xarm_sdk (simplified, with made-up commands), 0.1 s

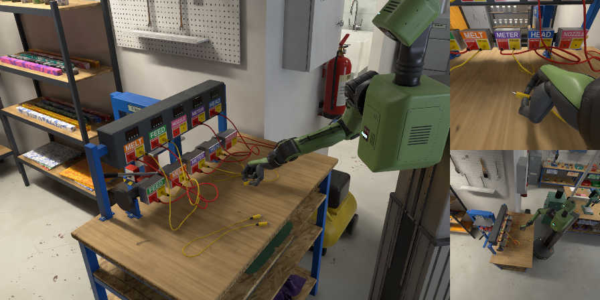R 413 -351 26, 46 28 -84, 51 -86 -1, 0, tips 18 35 105, 19 57 108, 7 43 66, -10 40 59. Base. Camera 633 880 855, -9 -88 -47, -99 13 -3
arm.set_servo_cartesian([413.4, -351.4, 26.3, -179.5, -32.9, 30.5])
arm.set_gripper_position(1)
arm.move_thumb(17.5, 35.2, 105.0)
arm.move_index(18.8, 57.2, 107.5)
arm.move_middle(6.6, 43.4, 65.9)
arm.move_ring(-9.9, 40.2, 58.7)
base.move(0.0, 0.0, 0.0)

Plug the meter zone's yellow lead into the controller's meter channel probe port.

arm.set_servo_cartesian([413.4, -351.4, 26.2, -179.3, -32.9, 30.4])
arm.set_gripper_position(0)
arm.move_thumb(18.5, 41.2, 103.1)
arm.move_index(20.1, 50.8, 104.1)
arm.move_middle(6.6, 43.4, 63.8)
arm.move_ring(-9.9, 40.7, 57.6)
